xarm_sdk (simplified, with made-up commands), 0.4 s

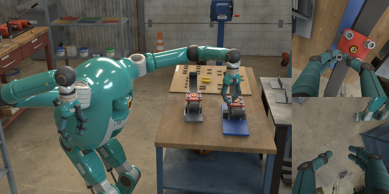R 266 -460 233, 0 0 -100, 0 100 0, 40, tips 0 -29 145, 12 28 146, -12 28 146. L 591 323 127, 0 0 -100, 73 68 0, 6, tips 0 12 145, 12 -8 146, -12 -15 146. Base. Camera 1116 -1247 886, -50 76 -41, 84 54 -4
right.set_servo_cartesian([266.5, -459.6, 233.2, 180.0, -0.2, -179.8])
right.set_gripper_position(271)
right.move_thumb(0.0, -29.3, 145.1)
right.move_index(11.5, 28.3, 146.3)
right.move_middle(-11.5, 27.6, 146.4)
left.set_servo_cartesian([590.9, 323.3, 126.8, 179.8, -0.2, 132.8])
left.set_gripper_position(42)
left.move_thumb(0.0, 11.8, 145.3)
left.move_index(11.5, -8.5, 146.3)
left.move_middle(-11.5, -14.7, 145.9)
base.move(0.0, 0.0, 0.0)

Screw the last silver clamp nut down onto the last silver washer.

right.set_servo_cartesian([266.7, -459.9, 233.3, 179.9, -0.2, -179.8])
right.set_gripper_position(275)
right.move_index(11.5, 28.4, 146.2)
right.move_middle(-11.5, 27.3, 146.5)
left.set_servo_cartesian([590.9, 320.1, 126.7, 180.1, -0.3, 83.4])
left.set_gripper_position(0)
left.move_thumb(0.0, -3.7, 137.9)
left.move_index(11.5, 2.2, 141.4)
left.move_middle(-11.5, -3.7, 141.7)
base.move(0.1, -0.1, 0.0)
